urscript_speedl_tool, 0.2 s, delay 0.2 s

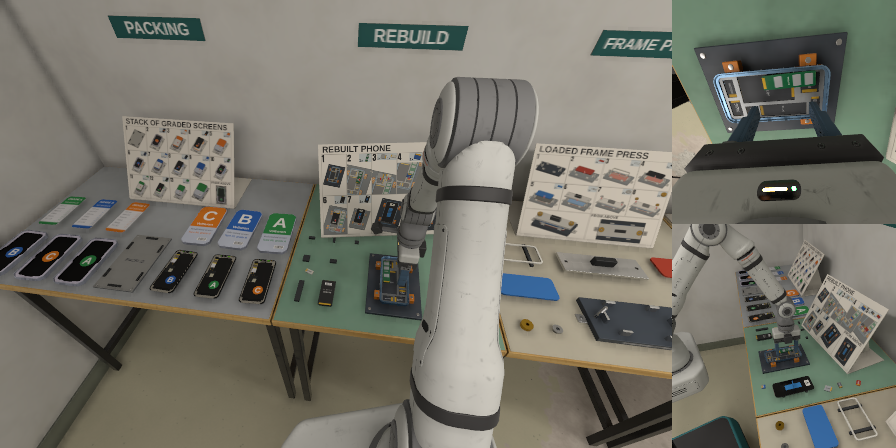R 184 687 536, -3 100 -2, 14 2 99, 71. Base. Camera 739, 0 69 73, 100 0 0

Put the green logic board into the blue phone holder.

speedl(in_tool([0.118, 0.027, -0.034, -0.22, 0.11, -0.41]), a=5)
rq_move(66)
set_base([0.000, 0.000, 0.00])
